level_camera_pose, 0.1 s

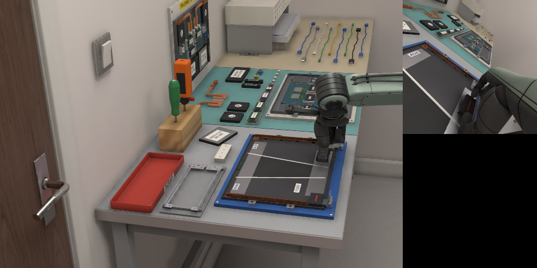R 291 739 1446, 0 100 2, 29 -1 96, 25, tips 22 26 129, 22 86 131, 8 54 76, -14 51 68. Base. Camera 753, -2 42 91, 100 5 0
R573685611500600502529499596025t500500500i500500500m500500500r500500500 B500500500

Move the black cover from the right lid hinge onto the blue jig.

R573686611499600501529499596009t501517494i503483493
